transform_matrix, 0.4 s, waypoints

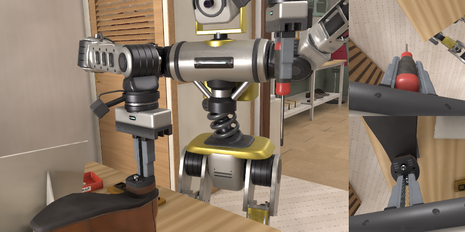R 520 -3 228, 0 0 -100, -32 -95 0, 8. L 390 232 406, 0 0 -100, -93 -38 0, 29. Base. Camera 1068 325 470, -88 -42 -21, -42 91 -4
right matrix: 0.949 -0.315 0.002 0.520 -0.315 -0.949 0.000 -0.003 0.002 -0.001 -1.000 0.228; gripper: 0.008
left matrix: 0.378 -0.926 0.000 0.390 -0.926 -0.378 -0.005 0.232 0.004 0.001 -1.000 0.406; gripper: 0.029
base: 0.000 0.000 0.000

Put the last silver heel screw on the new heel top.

right matrix: 0.949 -0.315 0.002 0.520 -0.315 -0.949 0.000 -0.003 0.002 -0.001 -1.000 0.227; gripper: 0.023
left matrix: 0.376 -0.927 0.001 0.390 -0.927 -0.376 -0.003 0.232 0.004 0.000 -1.000 0.406; gripper: 0.000
